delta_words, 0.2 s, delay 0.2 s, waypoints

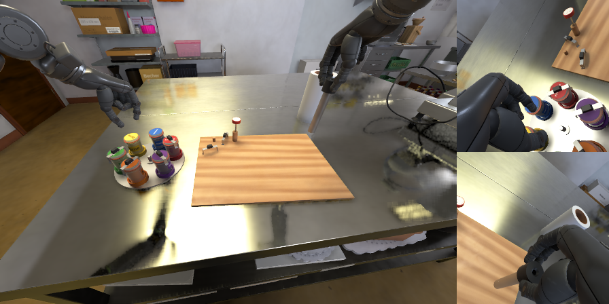R 240 120 391, 0 100 0, 0 0 100, 23, tips 15 27 124, 23 65 125, 6 67 126, -10 43 56, -22 42 51. L -274 216 392, 0 100 -1, -49 -1 -87, 17, tips 14 -24 125, 15 -70 125, 6 -43 74, -10 -41 66, -21 -39 60. Base. Head 0 30. Camera 414, 0 65 76, 100 0 0

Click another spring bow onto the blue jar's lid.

R right 13 up 10 near 14 close 15t501519494i499494498m499488496r500500500l501500500 L right 26 down 13 away 10 cw 5 close 1t500500500i500500500m500500500r500500499l499500499 B500500500 E500499
